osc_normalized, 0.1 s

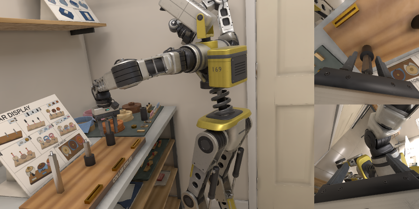R 177 -161 393, -73 -24 -64, -69 19 70, 110. L 270 453 91, 1 0 -100, 24 97 0, 54. Base. Camera -650 991 467, 71 -65 -26, -69 -71 -11

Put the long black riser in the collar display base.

[0.000, 0.000, 0.000, 0.000, 0.000, 0.000, -1.00, 0.005, -0.003, 0.133, 0.000, 0.000, 0.000, 0.02, 0.000, 0.000, 0.000]
